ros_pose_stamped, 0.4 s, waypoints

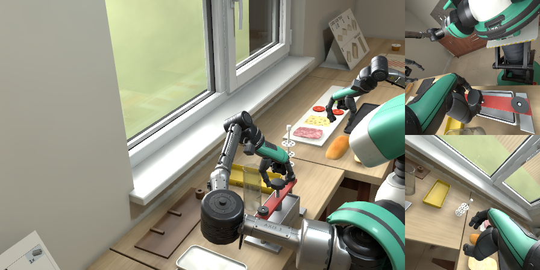R 435 -322 236, -1 1 -100, 100 1 -1, 44, tips 15 18 124, 23 76 125, 6 77 125, -10 40 66, -22 39 60. L 432 27 164, 2 -2 -100, 67 74 0, 19, tips 19 -28 123, 14 -78 124, 6 -45 62, -10 -43 56, -22 -42 51. Base. Camera -250 908 897, 66 -59 -46, -69 -72 -6
right_pose: {position: {x: 0.4348, y: -0.3222, z: 0.2356}, orientation: {x: -0.704, y: -0.710, z: 0.003, w: 0.007}}
right_gripper: {position: 0.0437}
right_thumb: {thumb_x: 0.0149, thumb_y: 0.0176, thumb_z: 0.1240}
right_index: {index_x: 0.0235, index_y: 0.0758, index_z: 0.1251}
right_middle: {middle_x: 0.0061, middle_y: 0.0768, middle_z: 0.1248}
right_ring: {ring_x: -0.0096, ring_y: 0.0399, ring_z: 0.0659}
right_little: {little_x: -0.0217, little_y: 0.0389, little_z: 0.0598}
left_pose: {position: {x: 0.4315, y: 0.0274, z: 0.1643}, orientation: {x: 0.357, y: 0.934, z: -0.005, w: 0.011}}
left_gripper: {position: 0.0187}
left_thumb: {thumb_x: 0.0186, thumb_y: -0.0277, thumb_z: 0.1230}
left_index: {index_x: 0.0136, index_y: -0.0776, index_z: 0.1238}
left_middle: {middle_x: 0.0062, middle_y: -0.0453, middle_z: 0.0624}
left_ring: {ring_x: -0.0100, ring_y: -0.0431, ring_z: 0.0556}
left_little: {little_x: -0.0220, little_y: -0.0419, little_z: 0.0507}
base: {forward: 0.0000, left: 0.0000, turn_left: 0.000}

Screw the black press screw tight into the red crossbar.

right_pose: {position: {x: 0.4350, y: -0.3233, z: 0.2347}, orientation: {x: -0.707, y: -0.707, z: 0.003, w: 0.004}}
right_gripper: {position: 0.0433}
right_thumb: {thumb_x: 0.0146, thumb_y: 0.0183, thumb_z: 0.1240}
right_index: {index_x: 0.0239, index_y: 0.0752, index_z: 0.1251}
right_middle: {middle_x: 0.0062, middle_y: 0.0762, middle_z: 0.1252}
right_ring: {ring_x: -0.0096, ring_y: 0.0403, ring_z: 0.0661}
right_little: {little_x: -0.0215, little_y: 0.0390, little_z: 0.0595}
left_pose: {position: {x: 0.4315, y: 0.0274, z: 0.1643}, orientation: {x: 0.345, y: 0.938, z: -0.005, w: 0.011}}
left_gripper: {position: 0.0045}
left_thumb: {thumb_x: 0.0150, thumb_y: -0.0704, thumb_z: 0.1004}
left_index: {index_x: 0.0246, index_y: -0.0166, index_z: 0.0888}
left_middle: {middle_x: 0.0062, middle_y: -0.0445, middle_z: 0.0632}
left_ring: {ring_x: -0.0101, ring_y: -0.0434, ring_z: 0.0555}
left_little: {little_x: -0.0216, little_y: -0.0419, little_z: 0.0507}
base: {forward: 0.0001, left: -0.0001, turn_left: -0.001}
